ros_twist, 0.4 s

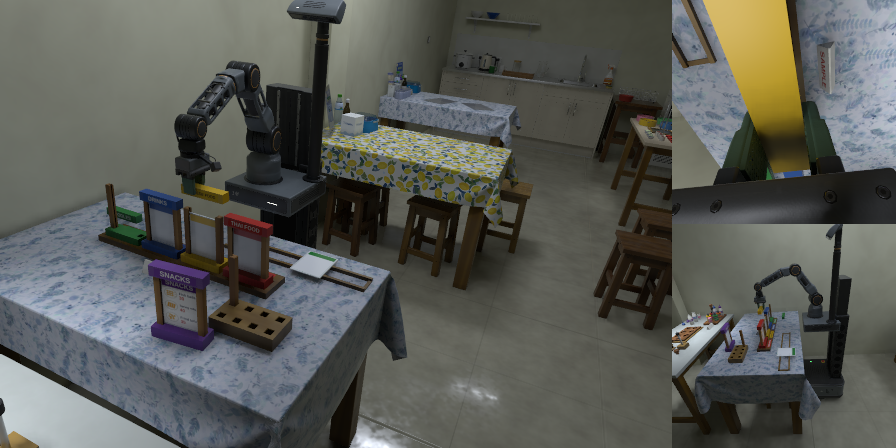R 556 74 290, -1 0 -100, 100 3 -1, 32. Base. Camera 1617 1017 839, -83 -36 -42, -43 90 8

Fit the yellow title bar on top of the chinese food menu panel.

twist: {linear: {x: 0.041, y: -0.036, z: -0.080}, angular: {x: 0.00, y: 0.01, z: -0.02}}
gripper: {position: 0.000}
cmd_vel: {linear: {x: 0.000, y: 0.000}, angular: {z: 0.000}}
